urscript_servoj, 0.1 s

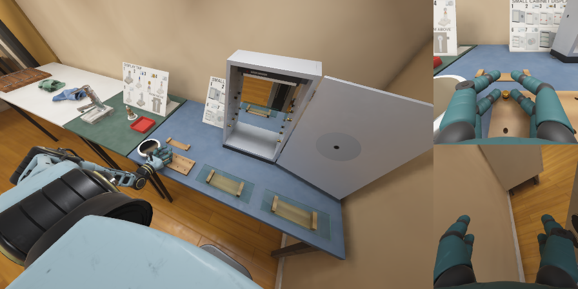R joints -9 5 -34 33 18 -87 -51, -76 -238 616, -89 -22 -40, -1 89 -46, 112, tips 19 -66 131, 19 66 131, -19 66 131, -19 -66 131. L joints -6 74 -59 80 90 57 82, 411 519 851, 98 9 -17, 9 -100 -1, 15, tips 19 15 131, 19 -16 131, -19 -16 131, -19 16 131. Torso joints 782. Base. Camera 118 41 1479, 57 32 -76, 50 -87 0
servoj([-0.1656, 0.0929, -0.5959, 0.5806, 0.3210, -1.5200, -0.8937]) # right
rq_move(0) # right
set_thumb([0.019, -0.066, 0.131]) # right
set_index([0.019, 0.066, 0.131]) # right
set_middle([-0.019, 0.066, 0.131]) # right
set_ring([-0.019, -0.066, 0.131]) # right
servoj([-0.1098, 1.2879, -1.0344, 1.3979, 1.5774, 0.9925, 1.4328]) # left
rq_move(220) # left
set_thumb([0.019, 0.015, 0.131]) # left
set_index([0.019, -0.016, 0.131]) # left
set_middle([-0.019, -0.016, 0.131]) # left
set_ring([-0.019, 0.016, 0.131]) # left
set_torso([0.782])
set_base([0.000, 0.000, 0.0000])

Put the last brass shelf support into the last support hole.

servoj([-0.1089, 1.2855, -1.0345, 1.3960, 1.5764, 0.9919, 1.4324]) # left
rq_move(240) # left
set_thumb([0.019, 0.010, 0.131]) # left
set_index([0.019, -0.010, 0.131]) # left
set_middle([-0.019, -0.010, 0.131]) # left
set_ring([-0.019, 0.011, 0.131]) # left
set_base([0.000, 0.000, 0.0001])
